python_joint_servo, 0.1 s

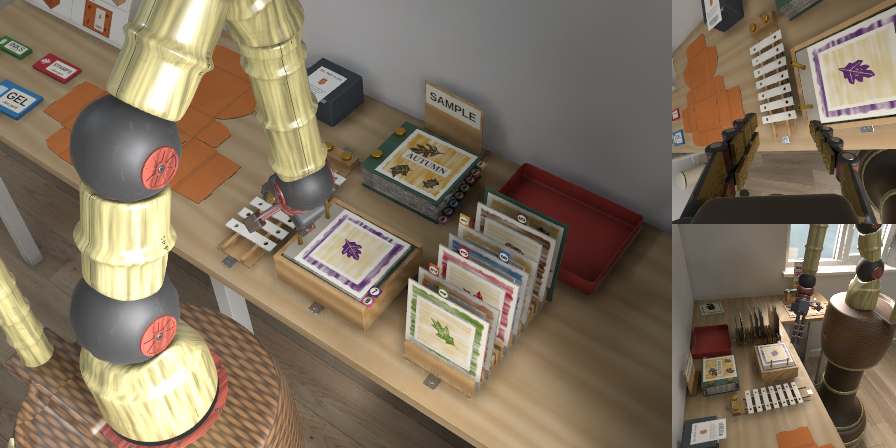R joints 2 19 18 138 115 34 -101, 440 125 985, 32 49 -81, -16 -81 -56, 66. Torso joints 323. Base. Camera -252 -620 2075, 49 45 -75, 61 -79 -8
arm.servo_j([0.042, 0.331, 0.316, 2.411, 2.005, 0.594, -1.766])
arm.gripper.move(0.066)
torso.move(0.323)
base.move(0.000, 0.000, 0.000)

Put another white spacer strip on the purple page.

arm.servo_j([-0.162, 0.352, 0.249, 2.367, 1.977, 0.396, -1.581])
arm.gripper.move(0.106)
torso.move(0.321)
